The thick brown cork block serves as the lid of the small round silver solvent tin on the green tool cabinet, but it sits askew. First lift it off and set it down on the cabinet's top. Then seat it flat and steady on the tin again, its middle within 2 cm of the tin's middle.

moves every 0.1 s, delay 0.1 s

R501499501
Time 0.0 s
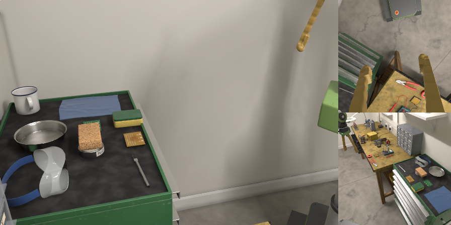C525 R591550437499600500586500450096e700450528

R495500503500499500500
R486501505500497500500
R472504507500495500500
R458507509500494500500
R448509512500493500500
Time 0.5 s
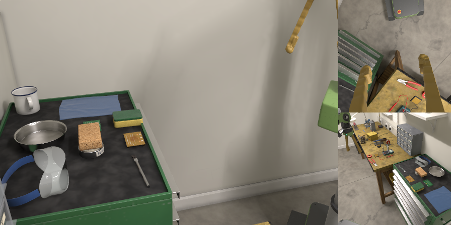C525 R580552440500600500589500455096e694449523

R445509513500493500500
R445508513500492501500
R445509513500492501500
R444510513500492501500
R444509513500492501500
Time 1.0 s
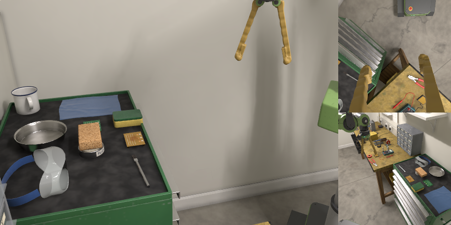C525 R551557446500600499595499468096e673451512

R445509513501491501500
R445509512501491501500
R444509512500491501500
R445509513500491501500
R445509513500491501500
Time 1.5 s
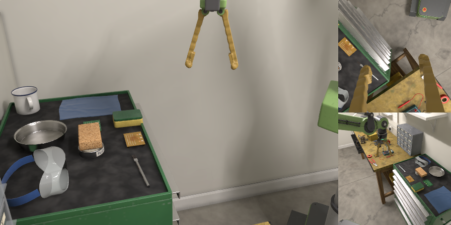C525 R521563452501600499599499484096e649458505

R445509512500491501500
R444509512500491501500
R445509513500491501500
R445510513500491501500
R445511513500491501500
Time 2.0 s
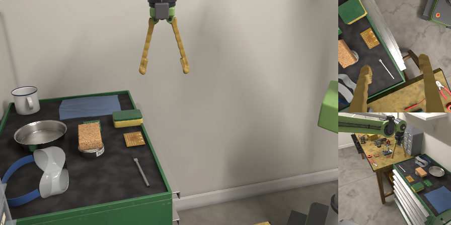C525 R491568458501600499600499501096e625470502

R446512512500492501500
R446514512500492501500
R447516512500492501500
R449519511500493501500
R453521511500494502500
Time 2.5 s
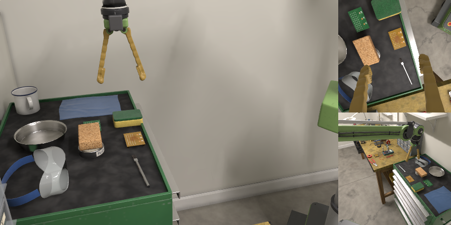C525 R463577464501600500599499515096e600491500

R457525510500494502500
R462528509500495501500
R469532507500495501500
R478532506500496501500
R489525503
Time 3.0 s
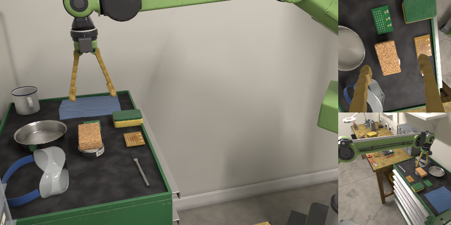C525 R444592468501600500597499525096e584515499

R496517502
hold
hold
hold
hold
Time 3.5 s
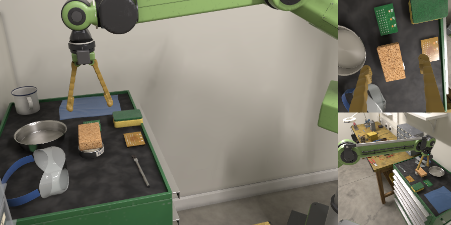C525 R443597468500600500597500525096e583516499

hold
R500499501
R500499502
R501498502
hold
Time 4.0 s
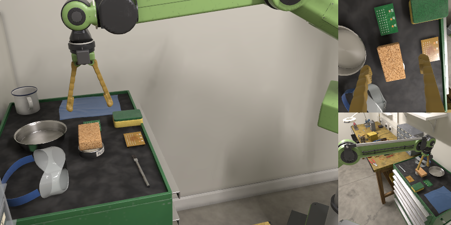C525 R443597468500600500597500525096e583516500

hold
hold
R499505498
R498512493
R496523488
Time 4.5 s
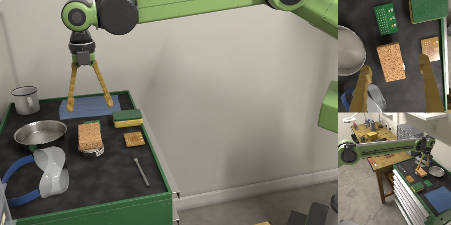C525 R443599467500600500597500525096e582518499

R496531486499499500500
R496534490
R498531496500500500460
R500522499500500500460
R500514500500500501460
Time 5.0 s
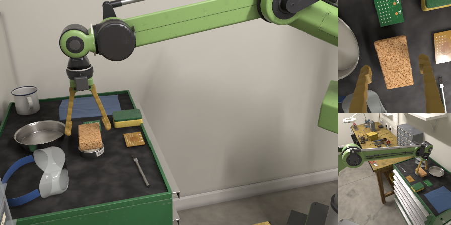C525 R441615462500600500597500526091e579526496

R500506501500500501460
R500501501500500500460
R500499501500500500460
R500499501500500500460
R501499501500500500490
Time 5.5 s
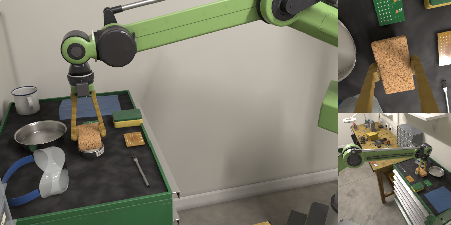C525 R441617462500600500597500526063e579526496

R501499501500500500490
R500499501500500500490
R500499501
hold
R501497501
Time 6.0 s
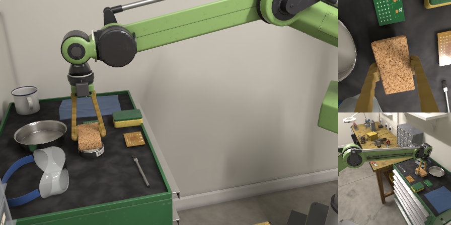C525 R441617462500600500597500526062e579526496

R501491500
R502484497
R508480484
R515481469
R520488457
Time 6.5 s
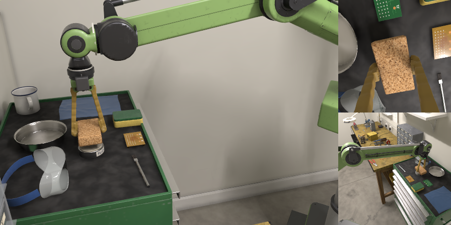C525 R444610455500600500597500526062e582521493

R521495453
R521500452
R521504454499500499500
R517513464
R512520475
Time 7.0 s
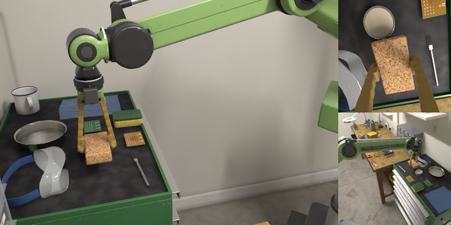C525 R455612431500600500597500526062e587518483

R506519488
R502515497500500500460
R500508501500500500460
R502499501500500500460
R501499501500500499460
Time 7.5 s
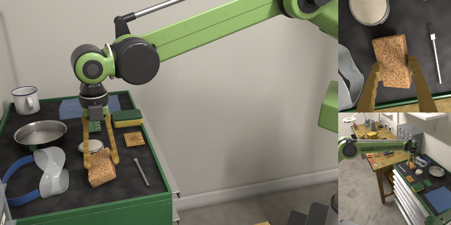C525 R457618428499600500597501526052e587518481

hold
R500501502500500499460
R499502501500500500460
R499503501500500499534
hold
